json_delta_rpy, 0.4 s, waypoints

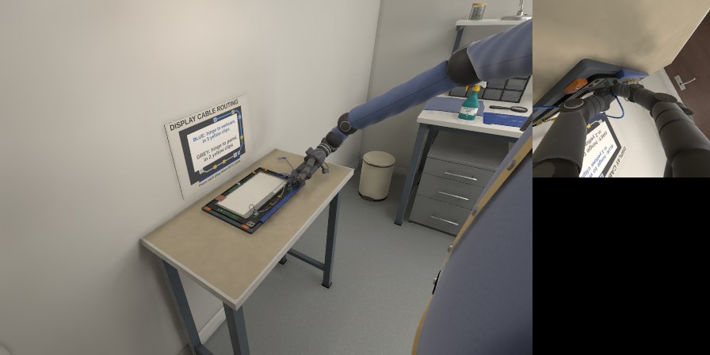R 766 -403 866, 12 91 -39, -81 32 50, 45, tips 0 -19 181, 15 -4 168, -15 102 174. Base. Camera 164 329 1468, 61 -59 -52, -72 -70 -5

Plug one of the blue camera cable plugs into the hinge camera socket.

{"arm": {"position": {"x": 0.6, "y": -1.9, "z": -1.8}, "grip": 0.20, "thumb": {"thumb_x": 0.0, "thumb_y": 4.7, "thumb_z": -1.9}, "index": {"index_x": 0.0, "index_y": -8.1, "index_z": -4.2}, "middle": {"middle_x": 0.0, "middle_y": -0.3, "middle_z": 0.1}}}
